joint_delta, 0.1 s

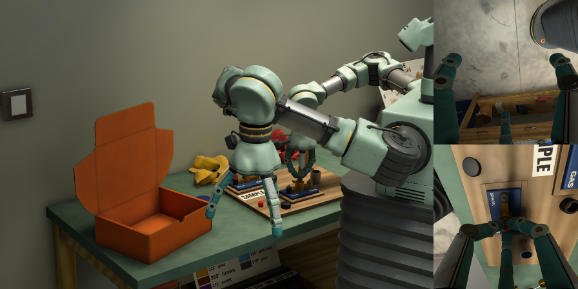R joints 98 44 -108 111 -116 91 -82, 463 -212 84, 0 0 -100, 51 -86 0, 7, tips 0 -12 146, 11 4 146, -9 7 145. L joints 113 20 62 105 18 128 91, 183 581 334, 0 0 -100, 0 -100 0, 142, tips 0 82 147, 71 -41 147, -71 -41 147. Torso joints 393. Base. Camera -419 1669 913, 50 -80 -33, -85 -53 0

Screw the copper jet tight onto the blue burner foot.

R468506546500470539844493t500510495i484495491m511489492 B500500500
